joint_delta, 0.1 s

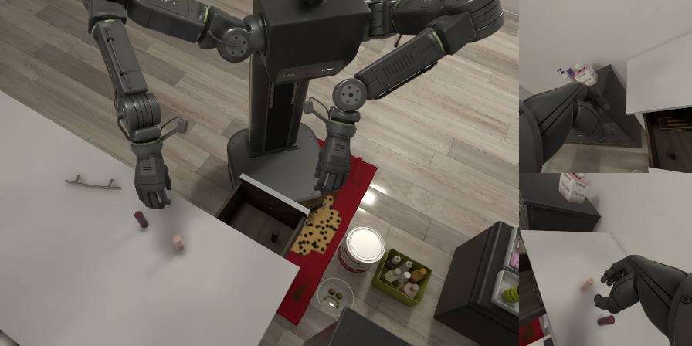R joints 23 122 -32 119 98 -36 37, 419 -444 373, 3 13 -99, 97 -24 -1, 25, tips 13 24 103, 18 61 105, 3 64 105, -10 69 102, -23 70 92. L joints 131 10 -117 111 -112 47 -76, 480 -101 401, 12 -22 -97, -94 28 -18, 26, tips 13 -22 104, 18 -60 105, 3 -62 105, -10 -61 102, -23 -63 92. Torso joints 586. Camera 828 -358 1131, -47 15 -87, 24 97 4

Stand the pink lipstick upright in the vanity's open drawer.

R425463517483389538646518t499487501i500507501m500503501r500500500l500500500 L395547492624222507649486t501484496i500510498m500506499r500501500l500501500
